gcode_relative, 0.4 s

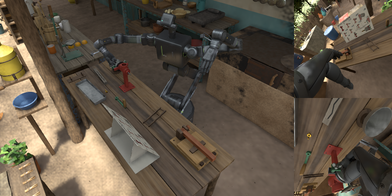R 484 -319 200, 20 92 -34, -47 -21 -86, 0, tips 21 44 80, 17 51 125, 6 44 75, -10 40 66, -22 39 60. L 352 454 397, 0 0 -100, -100 0 0, 96, tips 15 12 123, 21 -106 124, 4 -106 125, -13 -107 122, -28 -104 102. Base. Camera 1452 889 1171, -56 -49 -67, -62 78 -5

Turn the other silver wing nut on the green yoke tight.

T1 G91 G1 X-0.7 Y0.7 Z5.6
T1 M100 (index) 0.3 -0.9 -0.5
T2 G91 G1 X-0.3 Y0.0 Z0.1
